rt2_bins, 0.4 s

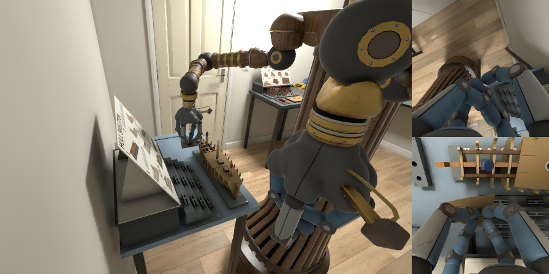R 538 -278 145, 1 -1 -100, 70 71 0, 17, tips 0 -18 178, 19 0 177, 1 19 178, -21 -1 178. L 581 411 356, -1 0 -100, 94 35 -1, 4, tips 0 16 166, -25 0 113, -1 -7 177, 15 0 151. Base. Camera 812 544 645, -36 -80 -49, -92 39 4

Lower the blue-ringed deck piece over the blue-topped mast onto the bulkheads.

0 85 165 176 128 128 130 252 128 128 128 128 128 128 128 128 128 128 128 128 128 128 128 128 128 128 249 128 129 130 128 128 128 128 128 128 128 128 128 128 128 128
